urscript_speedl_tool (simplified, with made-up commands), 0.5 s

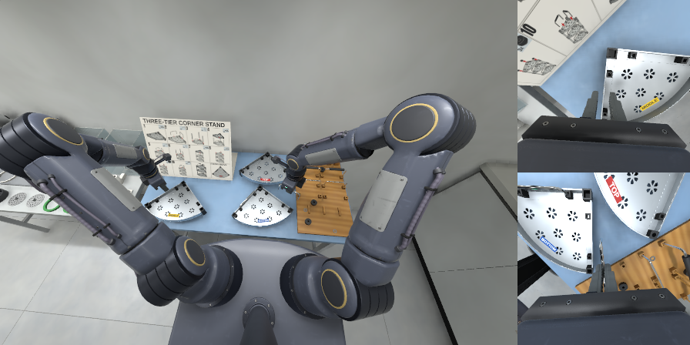R 135 667 349, 0 100 0, 54 0 84, 3. L -437 704 384, 0 100 0, 65 0 -76, 20. Base. Camera 785, 0 84 55, 100 0 0

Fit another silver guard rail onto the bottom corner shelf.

right: speedl(in_tool([0.079, -0.058, 0.054, 0.00, 0.00, 0.19]), a=5)
right: rq_move(254)
left: speedl(in_tool([-0.001, -0.001, 0.001, 0.00, 0.00, 0.00]), a=5)
left: rq_move(208)
set_base([0.000, 0.000, 0.000])
